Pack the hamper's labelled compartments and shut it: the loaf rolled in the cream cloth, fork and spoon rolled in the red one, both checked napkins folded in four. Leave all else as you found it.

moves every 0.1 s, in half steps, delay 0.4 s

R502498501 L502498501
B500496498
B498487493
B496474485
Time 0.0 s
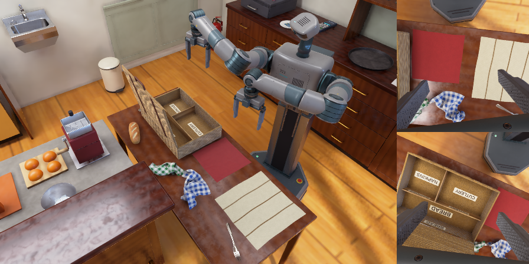C545 R493731614500600500576500434128e541687549 L553755514500600500575500434129e626693471

L495498511 B494462478
B493452473
L494498513 B492445468
B491440465
B490438464
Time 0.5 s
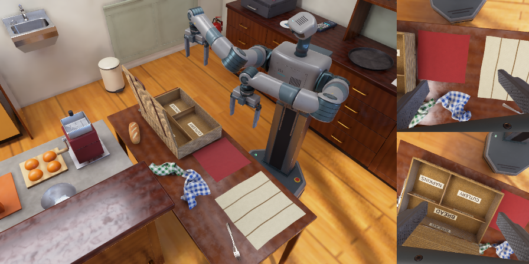C545 R490730623500600501573501432128e536688556 L547755521500600501573501432129e619693476

R508496498 B490440466
B491444468
B493451471
B494460476
B496471482
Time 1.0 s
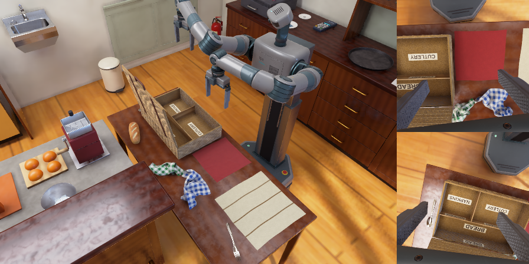C545 R472731669501600500564500423128e512687593 L515755561500600500564500423129e584693503

B498483490
hold
hold
hold
hold
